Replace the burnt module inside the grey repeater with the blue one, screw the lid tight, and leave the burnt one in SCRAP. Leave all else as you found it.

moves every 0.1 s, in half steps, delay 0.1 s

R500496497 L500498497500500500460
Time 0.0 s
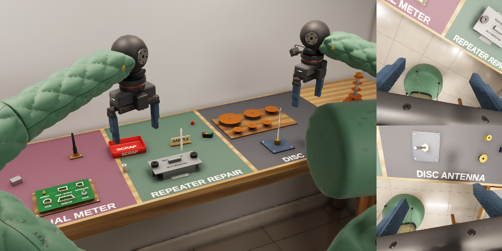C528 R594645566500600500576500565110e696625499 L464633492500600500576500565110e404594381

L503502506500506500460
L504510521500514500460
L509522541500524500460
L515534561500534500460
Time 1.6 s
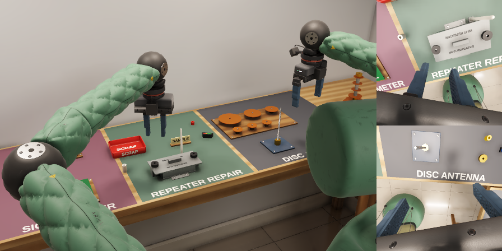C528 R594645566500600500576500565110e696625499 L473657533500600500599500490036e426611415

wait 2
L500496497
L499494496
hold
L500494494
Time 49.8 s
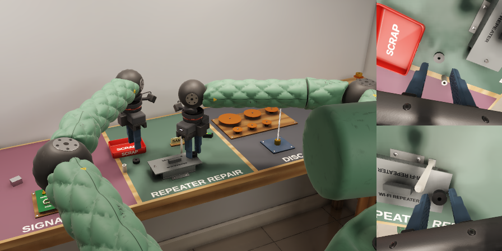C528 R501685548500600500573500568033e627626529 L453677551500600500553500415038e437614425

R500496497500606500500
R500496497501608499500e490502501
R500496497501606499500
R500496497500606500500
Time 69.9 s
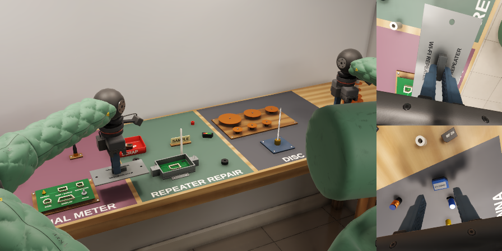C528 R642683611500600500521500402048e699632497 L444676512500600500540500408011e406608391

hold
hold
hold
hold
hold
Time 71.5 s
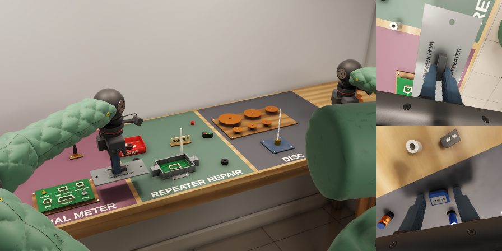C528 R643692610501600500522500402048e700633496 L444676512500600500540500408011e406608391

R500496497500500500460
R500496497500500500467
hold
hold
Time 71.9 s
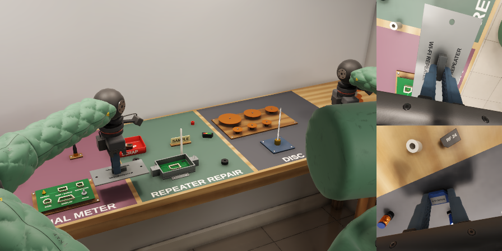C528 R643692610500600500522500402029e700633496 L444676512500600500540500408011e406608391

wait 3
R500476497
R496456496500502500500
R482436493500510500500
R463428488500518500500e476486521 Le508508514
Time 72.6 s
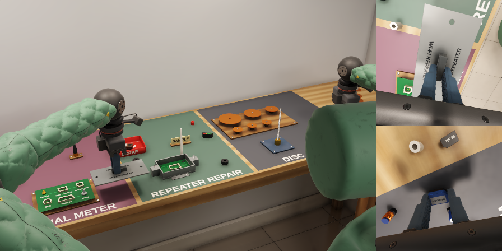C528 R643688610500600500521500402029e700632496 L444676512500600500539500408011e406608391

R437438483499522499500
R413454479500524500500
R400472474500524500500
R399478473500524500500
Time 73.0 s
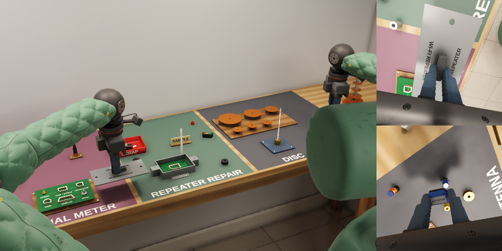C528 R630676607500600500506500400029e697630499 L444676512500600500540500408011e406608390

R396480473500524500500
R399482473500522500500
R399482473500520500500e446488539
R396480473499520501500e443484539
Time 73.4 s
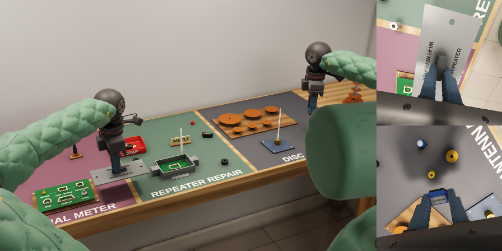C528 R608673602501600500488500401029e689629504 L444676512500600500539500408011e406608391

R399480473501522501500
R397484469501522501500
R399488464500522500500
R402490464500522500500
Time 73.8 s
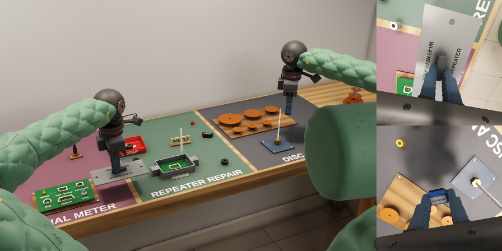C528 R585670595500600500472500404029e680626511 L444676512500600500540500408011e406608391

R399490462500522500500e437490533
R400492460499522501500e434490533
R403494457499522501500e433492531
R402498453500524500500
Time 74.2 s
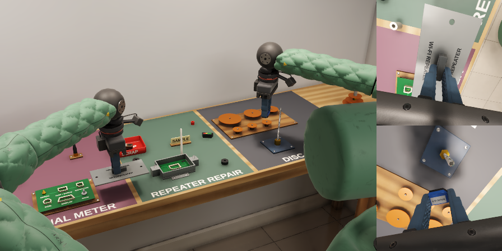C528 R564668588500600500456500410029e669624517 L444676512500600500539500408011e406608391

R405498453501522501500
R406500452501522501500
R406504446500522500500
R406506446500522500500
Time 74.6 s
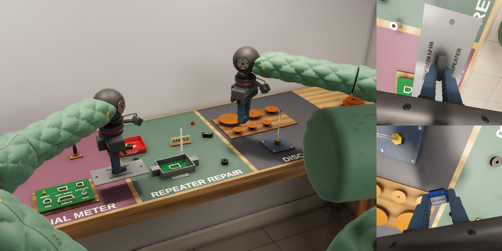C528 R543669578500600500441500419029e657623522 L444676512500600500540500408011e406608391

R408508445500522500500e423498524
R409508440500522500500e422498523
R413508442500522500500e426498519
R410512439500522500500
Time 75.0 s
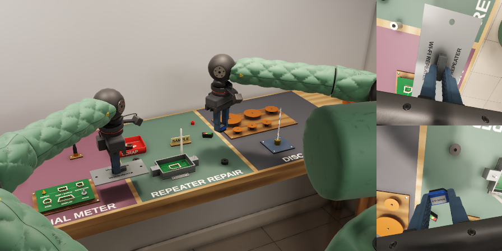C528 R523671566501600500429500430029e643621526 L444676512500600500539500408011e406607391

R412512441501522501500
R412512441501522501500
R410512439500522500500
R413516439500522500500e412506510
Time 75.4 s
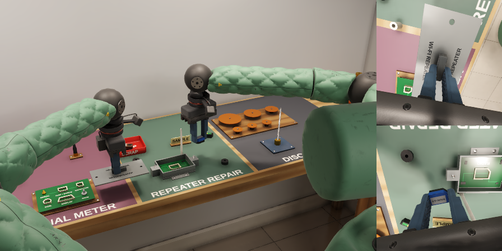C528 R504675553500600500418500443029e628621529 L444676512500600500540500408011e407607391

R423528446500522500500e418510507
R440540458499522501500e435520505
R465542475499516501500
R489532491501508501500
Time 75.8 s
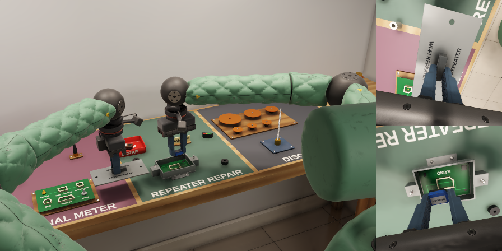C528 R487682542501600500409500457029e613623530 L444676512500600500539500408011e407608391

R499516496
hold
hold
hold
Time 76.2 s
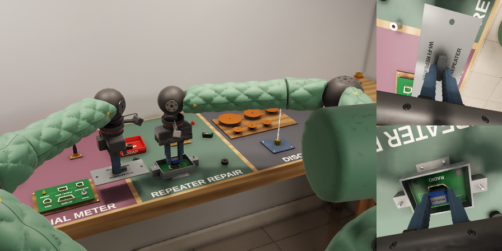C528 R486687541500600500408500461029e612625530 L444676512500600500539500408011e407608391

R501502499
R501506499
R500510497
R500510497
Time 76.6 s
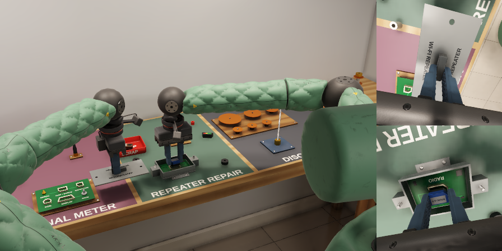C528 R486688541500600500408500461029e612625530 L444676512500600500540500408011e407608391

R500510497
R500510497
R500512497500500500500
R500516497
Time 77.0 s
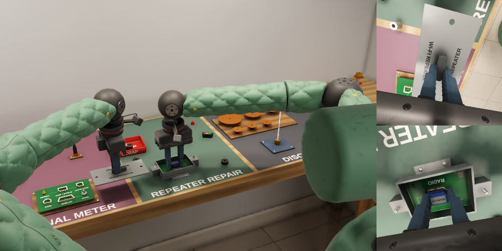C528 R486690541500600500408500461029e612626530 L444676512500600500540500408011e407608391

hold
hold
R500520497
R501524499
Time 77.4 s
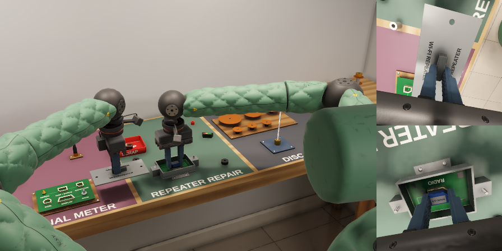C528 R486690541500600500408500461029e612627530 L444676512500600500540500408011e407608391

R501528499
R501530499499500499500
hold
hold
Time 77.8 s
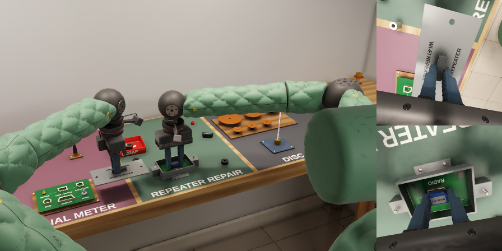C528 R486690541500600500408500461029e612627530 L444676512500600500540500408011e407608391

hold
R500520497
R500512497
R500504497
R500496497
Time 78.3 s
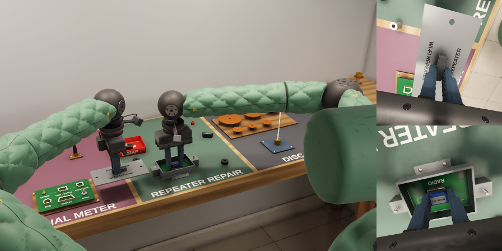C528 R486690541500600500408500461029e611627530 L444676512500600500539500408011e407608391

R500494497
hold
hold
hold
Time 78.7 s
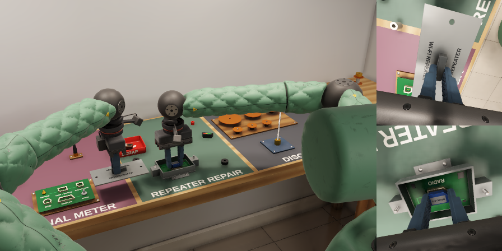C528 R486690541500600500408500461029e612627530 L444676512500600500540500408011e407608391

R500494497500500500512
hold
hold
hold
hold
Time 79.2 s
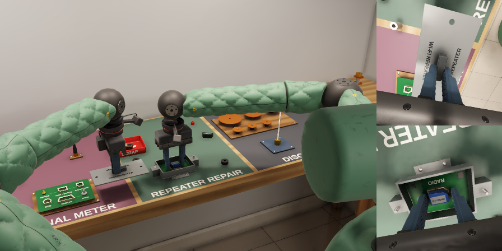C528 R486690541500600500408500461041e612627530 L444676512500600500540500408011e407608391

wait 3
R500498497
hold
hold
R501498499
hold
R500494497500500500497
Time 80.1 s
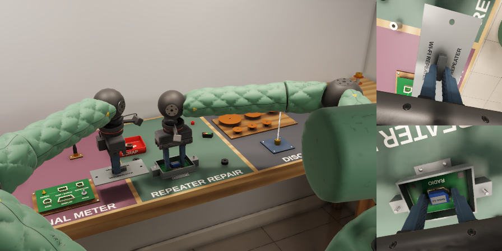C528 R486690541500600500408500461041e612627530 L444676512500600500539500408011e407608391

R500480497500494500500
R500466497500484500500
R507462499500458500500
R517462500500432500500e500492500
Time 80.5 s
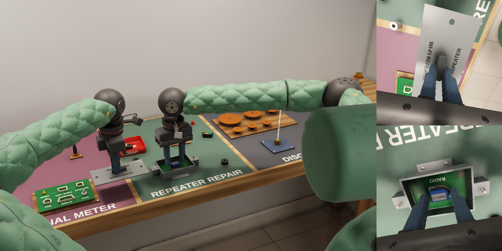C528 R486687541500600500410500455038e612626530 L444676512500600500539500408011e407608391

R525470500500416500500e513492499
R532478502500408500500
R534486503500404500500
R535488505499404501500 L503496500
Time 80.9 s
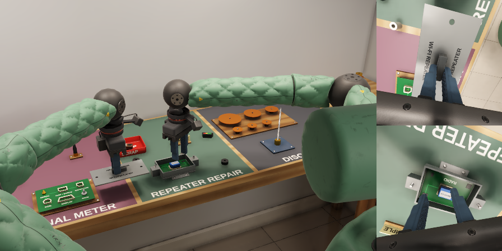C528 R491681542500600500451500413038e617623530 L444676512500600500539500408011e407608391

R542492504500406500500e524508499 L515498507
R547494505500404500500e528506498 L534496520
R549496505500404500500e533506496 L555496536
R549500505500406500500 L571500548
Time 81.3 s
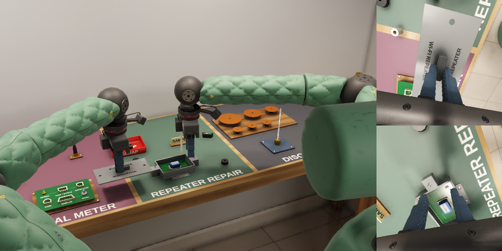C528 R500680544500600500520500402038e626624529 L447675515500600500539500408011e409607394

R548496506500406500500 L578498552
R549496505500404500500 L583498554
R548496504500404500500 L583496554
R548498504500404500500e530506493 L583498554
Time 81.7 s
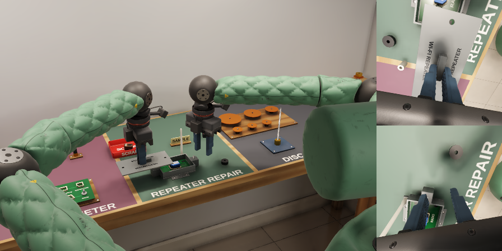C528 R511680545500600500579500439038e636625528 L464676526500600500540500408011e420608407

R545500504500404500500 L580504551501500499500
R541500505500404500500 L573512546
R534504503500406500500 L545520529
R530508502501406499500e516510496 L521524513
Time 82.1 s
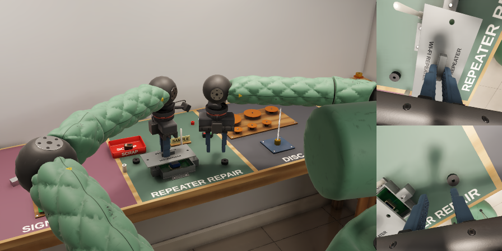C528 R521681547500600500600500507038e645627525 L481678538500600500540500408011e433610420

R525516500501410499500e513506496 L506514503
R523522500500416500500
R517522500500434500500
R510516499500454500500 L500494497
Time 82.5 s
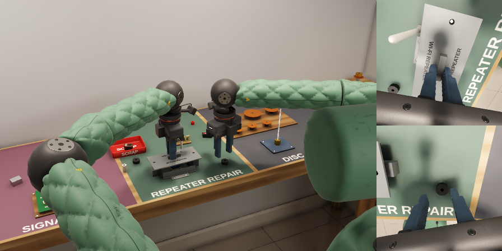C528 R526685548500600500574500567038e651628524 L484682540500600500540500408011e435613423

R503508497500476500500
hold
hold
hold
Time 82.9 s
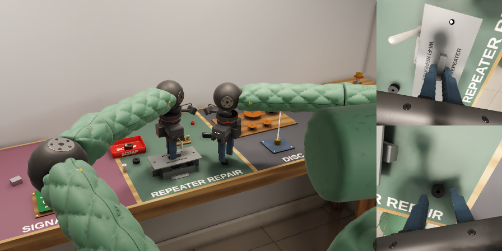C528 R528688548500600500557500582038e652629523 L484682540500600500540500408011e435613423

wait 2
L500498497
L501502499
L501506499
L500508497
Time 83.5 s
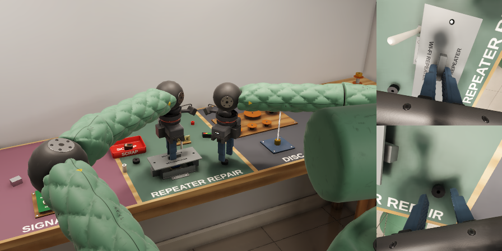C528 R528687548500600500557500582038e652629524 L484682540500600500540500408011e435613423

L500508497
L500506497
L500506497
L500506497
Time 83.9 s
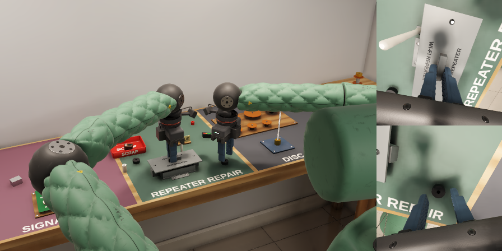C528 R528688548500600500557500582038e652629524 L484685540500600500540500408011e435614423

L500504497
hold
hold
R497508497 L500498497500500500515
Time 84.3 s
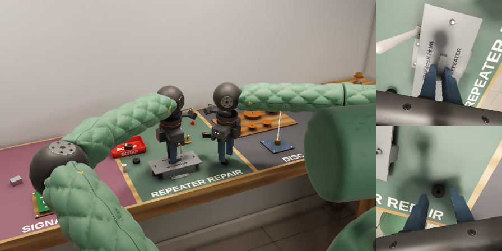C528 R528687548500600500557500582038e652629524 L484686540500600500540500408011e436615423

R496518499
R497520500
R499516499
R500508497
